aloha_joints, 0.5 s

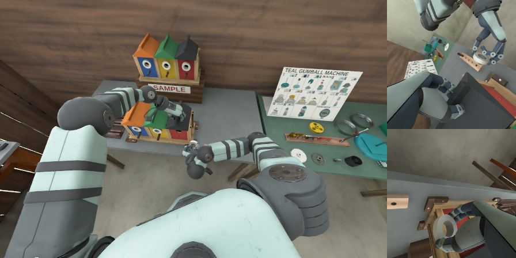R joints 40 34 97 126 47 100 -161, 386 -132 877, 72 -64 -28, 33 67 -66, 44, tips 11 15 106, 19 72 107, 3 71 107, -8 32 71. L joints 109 -17 4 57 -52 -35 -66, 520 -88 978, 16 -9 -98, 45 89 -1, 19, tips 12 -23 105, 20 -56 106, 5 -54 105, -8 -34 56. Torso joints 798. Base. Camera 114 -25 1518, 50 -19 -85, -35 -94 0
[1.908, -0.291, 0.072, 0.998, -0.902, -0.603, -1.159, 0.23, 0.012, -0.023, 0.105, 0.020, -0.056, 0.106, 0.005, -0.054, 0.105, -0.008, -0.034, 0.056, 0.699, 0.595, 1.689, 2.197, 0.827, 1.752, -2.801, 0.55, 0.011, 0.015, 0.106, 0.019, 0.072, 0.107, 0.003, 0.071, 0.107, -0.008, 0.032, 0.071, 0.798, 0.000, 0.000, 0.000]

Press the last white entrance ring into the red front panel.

[1.885, -0.290, 0.065, 0.985, -0.894, -0.612, -1.167, 0.04, 0.015, -0.031, 0.104, 0.019, -0.045, 0.103, 0.005, -0.054, 0.105, -0.008, -0.034, 0.056, 1.081, 0.366, 1.357, 2.008, 1.027, 1.533, -2.620, 0.37, 0.012, 0.036, 0.102, 0.018, 0.061, 0.105, 0.003, 0.060, 0.105, -0.008, 0.032, 0.070, 0.797, 0.000, 0.000, 0.000]
